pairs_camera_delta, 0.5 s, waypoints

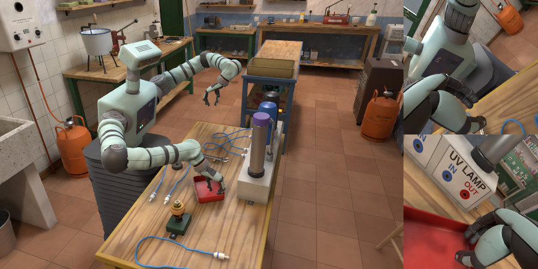R 54 226 1131, 1 86 50, 92 18 -34, 22, tips 13 22 104, 18 57 105, 3 57 105. L 52 -157 1416, 1 92 38, 100 0 -5, 23, tips 13 -22 104, 20 -57 105, 5 -57 105. Base. Camera 1662, -2 -86 -50

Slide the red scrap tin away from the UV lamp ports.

R: position x=-1 y=+7 z=-11 rotation rx=-0.1 ry=+0.1 rz=-0.1 grip=-1 thumb thumb_x=+0 thumb_y=+0 thumb_z=+0 index index_x=+0 index_y=+1 index_z=+0 middle middle_x=+0 middle_y=+0 middle_z=+0 | L: position x=+0 y=+0 z=+0 grip=+1 thumb thumb_x=+0 thumb_y=+0 thumb_z=+0 index index_x=+0 index_y=+0 index_z=+0 middle middle_x=+0 middle_y=+0 middle_z=+1 | base forward=+0 left=+0 turn_left=+0.0
